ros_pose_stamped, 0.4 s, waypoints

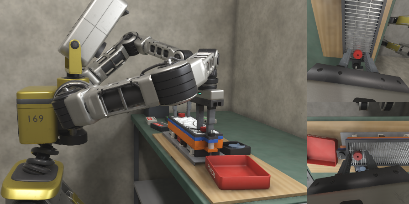R 436 -177 976, 0 1 -100, -24 97 1, 40. L 432 41 976, 0 0 -100, -100 10 0, 40. Base. Camera 89 -1013 1195, 21 96 -16, 98 -21 1
right_pose: {position: {x: 0.4363, y: -0.1772, z: 0.9762}, orientation: {x: -0.122, y: 0.992, z: 0.003, w: 0.002}}
right_gripper: {position: 0.0401}
left_pose: {position: {x: 0.4317, y: 0.0414, z: 0.9755}, orientation: {x: -0.671, y: 0.741, z: 0.001, w: 0.000}}
left_gripper: {position: 0.0397}
base: {forward: 0.0000, left: 0.0000, turn_left: 0.000}

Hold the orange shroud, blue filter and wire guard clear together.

right_pose: {position: {x: 0.4384, y: -0.1828, z: 1.0107}, orientation: {x: -0.113, y: 0.994, z: 0.003, w: 0.003}}
right_gripper: {position: 0.0801}
left_pose: {position: {x: 0.4315, y: 0.0362, z: 0.9977}, orientation: {x: -0.609, y: 0.793, z: 0.001, w: 0.000}}
left_gripper: {position: 0.0797}
base: {forward: -0.0001, left: 0.0000, turn_left: 0.000}
